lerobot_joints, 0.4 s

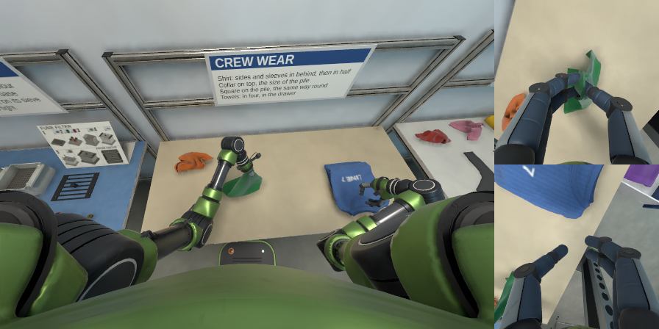R joints 61 8 104 43 -109 103, 347 -553 1087, 0 0 -100, -85 -53 0, 26, tips 0 -22 146, 12 21 147, -12 21 146. L joints -21 12 94 33 -111 51, 517 -14 1053, 32 -18 -93, -86 -46 -21, 0, tips 0 10 144, 12 -3 146, -12 -2 145. Torso joints 839. Base. Head 0 60. Camera 100 -2 1828, 49 0 -87, 0 -100 0
{"right_j1.pos": 61.1, "right_j2.pos": 8.1, "right_j3.pos": 104.4, "right_j4.pos": 42.9, "right_j5.pos": -108.7, "right_j6.pos": 102.7, "right_grip.pos": 20, "right_thumb_x.pos": 0.0, "right_thumb_y.pos": -21.9, "right_thumb_z.pos": 145.5, "right_index_x.pos": 11.5, "right_index_y.pos": 20.7, "right_index_z.pos": 146.5, "right_middle_x.pos": -11.5, "right_middle_y.pos": 20.8, "right_middle_z.pos": 146.5, "left_j1.pos": -20.7, "left_j2.pos": 11.8, "left_j3.pos": 93.6, "left_j4.pos": 33.4, "left_j5.pos": -110.8, "left_j6.pos": 51.1, "left_grip.pos": 0, "left_thumb_x.pos": 0.0, "left_thumb_y.pos": 10.2, "left_thumb_z.pos": 143.9, "left_index_x.pos": 11.5, "left_index_y.pos": -2.9, "left_index_z.pos": 145.7, "left_middle_x.pos": -11.5, "left_middle_y.pos": -1.7, "left_middle_z.pos": 145.3, "t1.pos": 839.4, "forward.pos": 0.0, "left.pos": 0.0, "turn_left.pos": 0.0, "pan.pos": 0.0, "tilt.pos": 60.2}

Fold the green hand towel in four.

{"right_j1.pos": 61.1, "right_j2.pos": 8.1, "right_j3.pos": 104.4, "right_j4.pos": 42.9, "right_j5.pos": -108.7, "right_j6.pos": 102.7, "right_grip.pos": 20, "right_thumb_x.pos": 0.0, "right_thumb_y.pos": -22.3, "right_thumb_z.pos": 145.5, "right_index_x.pos": 11.5, "right_index_y.pos": 21.1, "right_index_z.pos": 146.4, "right_middle_x.pos": -11.5, "right_middle_y.pos": 21.3, "right_middle_z.pos": 146.3, "left_j1.pos": -23.3, "left_j2.pos": 7.0, "left_j3.pos": 97.4, "left_j4.pos": 23.1, "left_j5.pos": -110.2, "left_j6.pos": 31.9, "left_grip.pos": 0, "left_thumb_x.pos": 0.0, "left_thumb_y.pos": -20.8, "left_thumb_z.pos": 123.3, "left_index_x.pos": 11.5, "left_index_y.pos": 21.4, "left_index_z.pos": 130.7, "left_middle_x.pos": -11.5, "left_middle_y.pos": 21.8, "left_middle_z.pos": 130.8, "t1.pos": 839.4, "forward.pos": -0.1, "left.pos": 0.2, "turn_left.pos": 0.0, "pan.pos": 0.1, "tilt.pos": 60.2}
